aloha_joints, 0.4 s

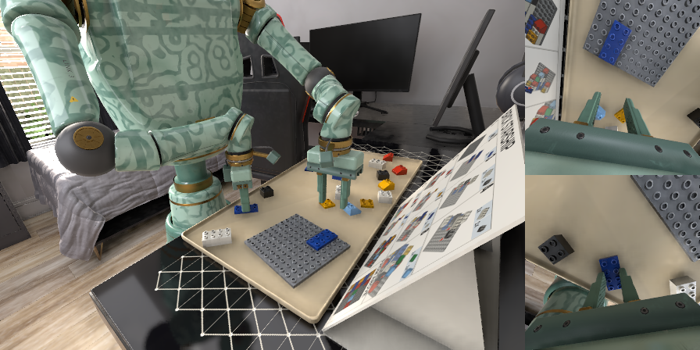R joints 40 10 -90 100 71 -109 72, 253 19 24, 0 0 -100, 79 -61 0, 25. L joints 45 24 -62 87 80 -108 6, 448 129 61, 1 0 -100, -99 -16 -1, 41. Torso joints 390. Base. Camera 730 -321 372, -69 59 -42, 67 74 -7
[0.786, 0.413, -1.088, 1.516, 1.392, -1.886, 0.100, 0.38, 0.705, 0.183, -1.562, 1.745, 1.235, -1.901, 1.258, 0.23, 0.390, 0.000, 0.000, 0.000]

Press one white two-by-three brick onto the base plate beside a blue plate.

[0.662, 0.671, -0.997, 1.728, 1.420, -1.853, 0.288, 0.38, 0.706, 0.183, -1.562, 1.744, 1.231, -1.899, 1.256, 0.01, 0.388, 0.000, 0.000, 0.000]
